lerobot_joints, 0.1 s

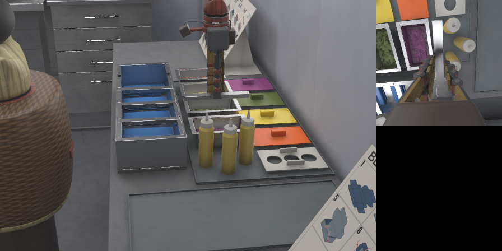R joints 2 12 32 90 0 43 -1, 603 -20 211, 4 -1 -100, -2 -100 1, 19. Torso joints 355. Base. Camera 424 -1225 749, 8 88 -47, 100 -8 1
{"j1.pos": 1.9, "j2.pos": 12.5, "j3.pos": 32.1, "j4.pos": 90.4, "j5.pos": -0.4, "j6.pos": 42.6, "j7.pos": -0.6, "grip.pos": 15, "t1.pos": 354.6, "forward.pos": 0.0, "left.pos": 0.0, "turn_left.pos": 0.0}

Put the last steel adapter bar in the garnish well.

{"j1.pos": -3.4, "j2.pos": 9.2, "j3.pos": 33.3, "j4.pos": 94.2, "j5.pos": -0.1, "j6.pos": 40.8, "j7.pos": 3.9, "grip.pos": 8, "t1.pos": 354.6, "forward.pos": 0.0, "left.pos": -0.1, "turn_left.pos": 0.0}
